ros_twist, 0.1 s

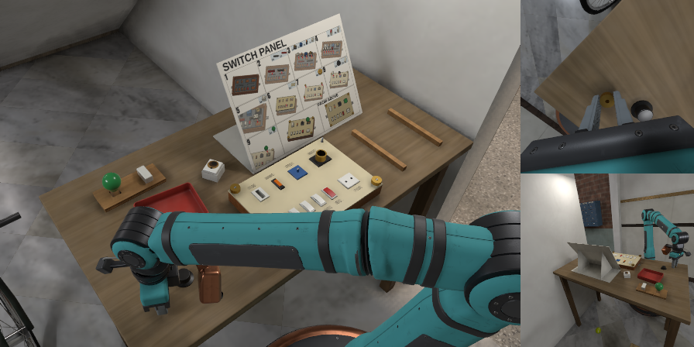R 408 157 865, 1 0 -100, 77 -64 0, 24. Base. Camera -13 387 1710, 42 -55 -72, -78 -62 2

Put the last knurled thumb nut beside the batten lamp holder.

twist: {linear: {x: 0.006, y: -0.158, z: 0.164}, angular: {x: 0.00, y: 0.00, z: 0.38}}
gripper: {position: 0.015}
cmd_vel: {linear: {x: 0.000, y: 0.000}, angular: {z: 0.00}}
